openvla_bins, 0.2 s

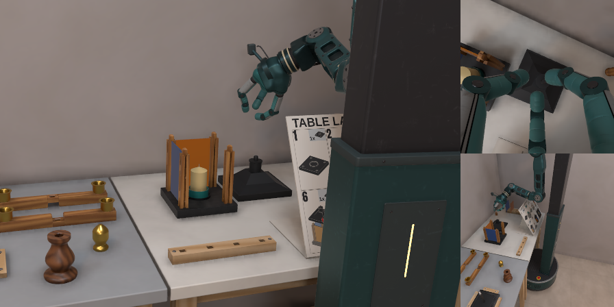R 60 -112 1528, -37 63 68, 92 13 38, 23, tips 0 -20 152, 17 10 153, -17 10 153. Base. Camera 1350, 5 -95 -31

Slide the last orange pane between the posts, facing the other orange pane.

162 125 145 121 140 128 41 128 128 128 128 128 128 128 128 128 128 128 128
